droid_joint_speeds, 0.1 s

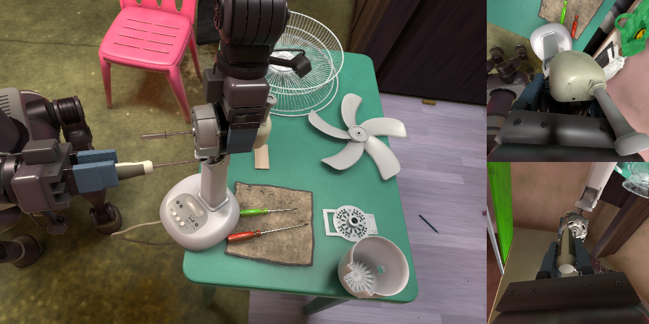R joints 108 4 -116 81 -55 -42 -43, 522 327 1036, 21 98 -5, -85 16 -50, 25. L joints 64 102 -71 103 107 -58 91, 531 518 1053, 20 -15 -97, 96 -19 22, 74. Torso joints 247. Camera 788 368 1447, -42 30 -86, 43 90 10

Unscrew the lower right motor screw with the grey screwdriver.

[-0.52, 0.20, 0.58, -0.03, -0.26, 0.55, 1.63, 1.00, -0.01, -0.03, -0.01, -0.01, -0.01, 0.00, 0.01, 0.31, 0.008]
